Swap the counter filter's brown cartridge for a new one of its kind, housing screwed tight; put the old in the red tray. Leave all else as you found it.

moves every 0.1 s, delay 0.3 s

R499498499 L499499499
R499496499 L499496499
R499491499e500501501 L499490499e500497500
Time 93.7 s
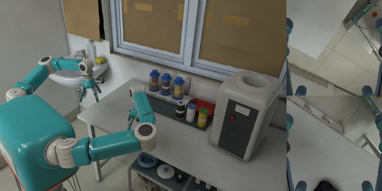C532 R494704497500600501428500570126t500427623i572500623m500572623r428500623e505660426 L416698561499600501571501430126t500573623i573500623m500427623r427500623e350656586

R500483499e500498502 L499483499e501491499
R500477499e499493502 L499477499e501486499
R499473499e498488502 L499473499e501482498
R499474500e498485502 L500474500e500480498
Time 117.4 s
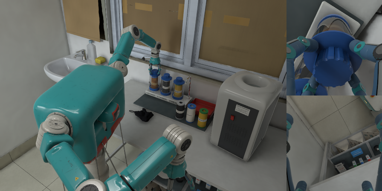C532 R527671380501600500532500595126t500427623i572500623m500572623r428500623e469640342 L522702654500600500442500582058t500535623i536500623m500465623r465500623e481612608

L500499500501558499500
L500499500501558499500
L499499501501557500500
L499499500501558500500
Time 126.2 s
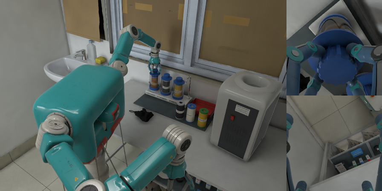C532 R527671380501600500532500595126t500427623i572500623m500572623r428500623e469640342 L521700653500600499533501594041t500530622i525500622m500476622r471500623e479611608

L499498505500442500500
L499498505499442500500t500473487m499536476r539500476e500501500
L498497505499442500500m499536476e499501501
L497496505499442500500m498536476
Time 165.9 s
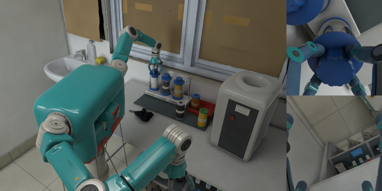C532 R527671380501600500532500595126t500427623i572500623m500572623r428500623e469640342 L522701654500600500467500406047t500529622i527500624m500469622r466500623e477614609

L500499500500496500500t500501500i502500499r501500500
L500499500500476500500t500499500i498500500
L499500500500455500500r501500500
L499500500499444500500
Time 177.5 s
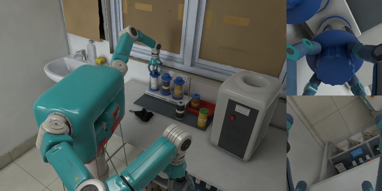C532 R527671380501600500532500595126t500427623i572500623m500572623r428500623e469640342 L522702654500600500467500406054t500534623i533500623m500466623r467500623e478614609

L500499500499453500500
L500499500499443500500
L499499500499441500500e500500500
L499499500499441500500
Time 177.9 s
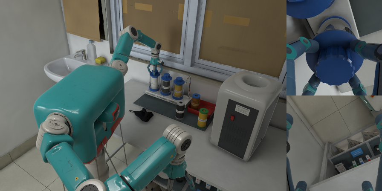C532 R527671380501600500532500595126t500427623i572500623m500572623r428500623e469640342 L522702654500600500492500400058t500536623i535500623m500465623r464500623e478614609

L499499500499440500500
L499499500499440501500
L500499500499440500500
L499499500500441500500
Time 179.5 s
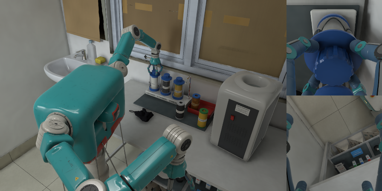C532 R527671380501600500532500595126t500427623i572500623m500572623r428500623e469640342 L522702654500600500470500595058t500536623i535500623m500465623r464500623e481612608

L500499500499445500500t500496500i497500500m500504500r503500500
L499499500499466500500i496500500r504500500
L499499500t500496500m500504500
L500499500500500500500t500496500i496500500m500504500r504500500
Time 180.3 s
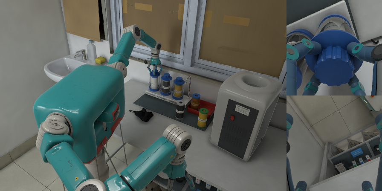C532 R527671380501600500532500595126t500427623i572500623m500572623r428500623e469640342 L522702654500600500402500520048t500531623i531500623m500470623r468500623e482611607

L500500500501556500500t500495499i494500499m500507498r506500499
L499500500501556500500t500483494i478500491m500522491r521500491
L499500501501556500500t500473487i465500480m500535480r534500480
L500500501501557500500t500472485i461500476m500538476r538500476
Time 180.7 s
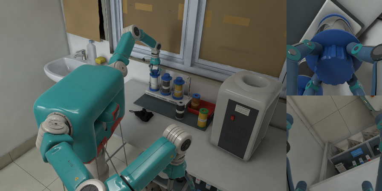C532 R527671380501600500532500595126t500427623i572500623m500572623r428500623e469640342 L522702654500600500432500573047t500531623i530500623m500471623r471500623e481611607

L500500501501557500500i463500477
L500500501501557499500
L500500501501557499500
L500500501501557499500
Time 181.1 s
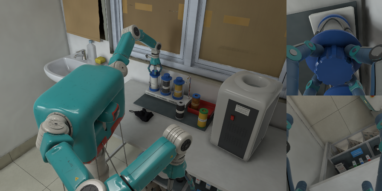C532 R527671380501600500532500595126t500427623i572500623m500572623r428500623e469640342 L522703654499600500509500600041t500527622i527500622m500473622r473500622e481612608

L500500501501556499500e496503502
L500500501501556499500
L500500501501557499500
L500500500501557499500
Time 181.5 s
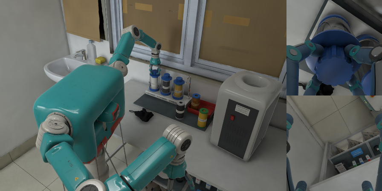C532 R527671380501600500532500595126t500427623i572500623m500572623r428500623e469640342 L522703654499600500581501559041t500527622i527500622m500473622r473500622e481612608

L500500500501556499500
L500500500501556499500
L500500500500557499500
L500499500500557499500
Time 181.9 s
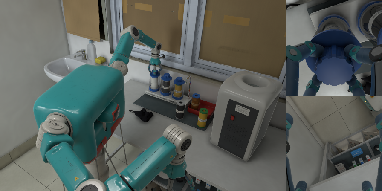C532 R527671380501600500532500595126t500427623i572500623m500572623r428500623e469640342 L522703654499600500598501479041t500527622i527500622m500473622r473500622e480613608

L500499500501554499500
L500499500500545499500e495503502
L500499500500534499500
L500499500500525499500
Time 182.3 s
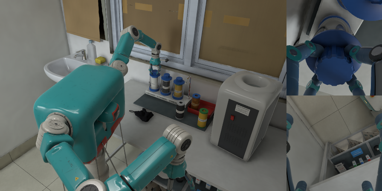C532 R527671380501600500532500595126t500427623i572500623m500572623r428500623e469640342 L522703654499600500550501414041t500527622i527500622m500473622r473500622e479613608

L500499500500520499500i464499478r536499478
L500499500500512499500
hold
hold
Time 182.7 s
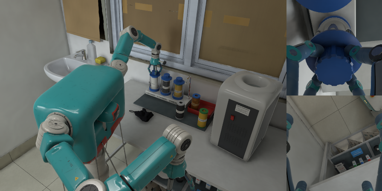C532 R527671380501600500532500595126t500427623i572500623m500572623r428500623e469640342 L522703654499600500505500400041t500527622i527500622m500473622r473500622e478614609

L500499500500511499500
L500499500500519499500
L500499500500515499500
hold
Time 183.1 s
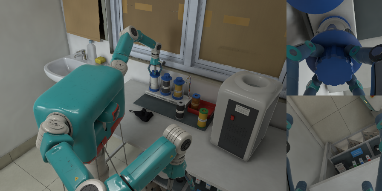C532 R527671380501600500532500595126t500427623i572500623m500572623r428500623e469640342 L522703654499600500498500400041t500527622i527500622m500473622r473500622e478614609

hold
L500499500500503499500t500479490i470499485m500530485r529499486
L500499500500502499500t500492498i489500497m500511497r511500497
L500498500499501500500t500501500i501500500m500499500r499500500
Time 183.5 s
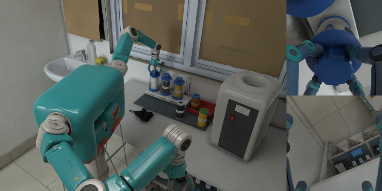C532 R527671380501600500532500595126t500427623i572500623m500572623r428500623e469640342 L522703654500600500485500401041t500527622i528500622m500473622r473500622e478614609

L500496500499500500500t500502500i502500500m500498500r498500500
L500487500t500503500i503500500m500497500r498500500
L499476499t500504500i504500500m500497500r497500500
L498470492t500513500i512500500m500488500r488500500
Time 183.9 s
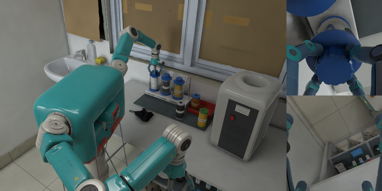C532 R527671380501600500532500595126t500427623i572500623m500572623r428500623e469640342 L522703654500600500489500401045t500529623i529500623m500471623r471500623e478614609

L497470483t500515500i515500500m500484500r483500500
L496474470i513500500r486500500
L496479460t500506500r492500500
L495483454
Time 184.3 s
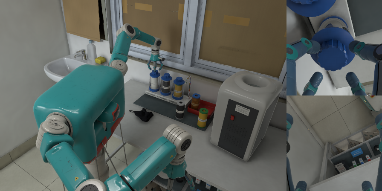C532 R527671380501600500532500595126t500427623i572500623m500572623r428500623e469640342 L522693651500600500488500401060t500538623i536500623m500465623r464500623e473611609

L495487453e477487492
L496489455e480490493
L496490457
L496492461
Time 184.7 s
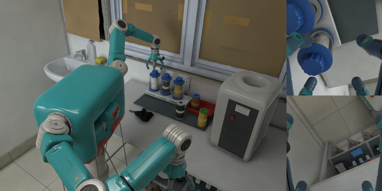C532 R527671380501600500532500595126t500427623i572500623m500572623r428500623e469640342 L520685634500600500488500401079t500546623i546500623m500454623r454500623e462603605

L496494466
L497495472
L498496478
L498498487
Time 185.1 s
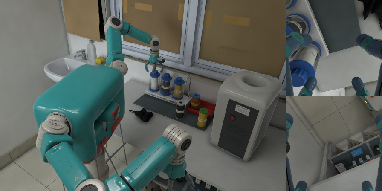C532 R527671380501600500532500595126t500427623i572500623m500572623r428500623e469640342 L519682616500600501487501401079t500546623i546500623m500454623r453500623e455599602

hold
hold
hold
hold
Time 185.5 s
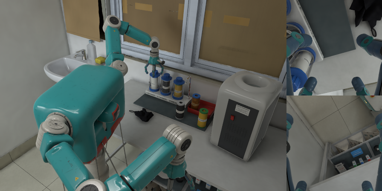C532 R527671380501600500532500595126t500427623i572500623m500572623r428500623e469640342 L518681608500600500488500401079t500546623i546500623m500454623r453500623e453597601

hold
hold
hold
hold
L500498500
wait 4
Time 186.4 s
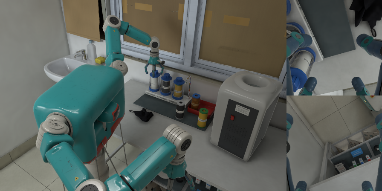C532 R527671380501600500532500595126t500427623i572500623m500572623r428500623e469640342 L518681608500600500488500401079t500546623i546500623m500454623r453500623e453597601

hold
hold
hold
hold
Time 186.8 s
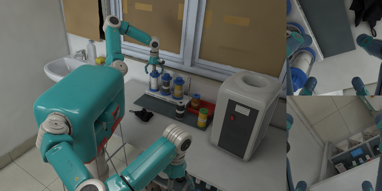C532 R527671380501600500532500595126t500427623i572500623m500572623r428500623e469640342 L519681608500600500488500401079t500546623i546500623m500454623r453500623e453597601

hold
hold
hold
hold
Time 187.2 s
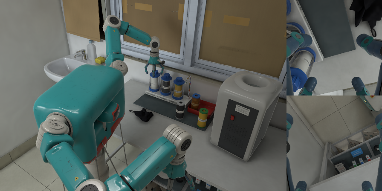C532 R527671380501600500532500595126t500427623i572500623m500572623r428500623e469640342 L519681608500600500488500401079t500546623i546500623m500454623r453500623e453597601

done
